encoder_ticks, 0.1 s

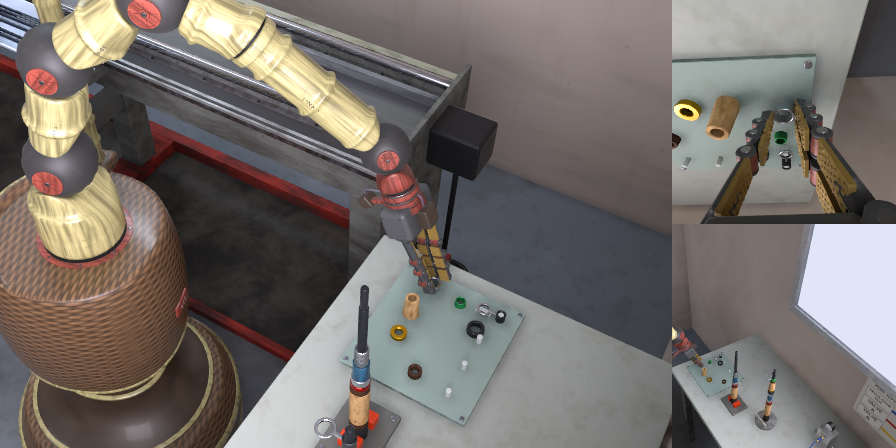R joints -3 12 30 90 -20 27 39, 702 -11 31, 37 -14 -92, 34 94 0, 25. Torso joints 17. Camera 707 -913 1166, -13 65 -75, 98 20 0
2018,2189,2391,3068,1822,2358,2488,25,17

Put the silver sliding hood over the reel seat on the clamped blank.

2018,2174,2374,3069,1841,2387,2466,18,17
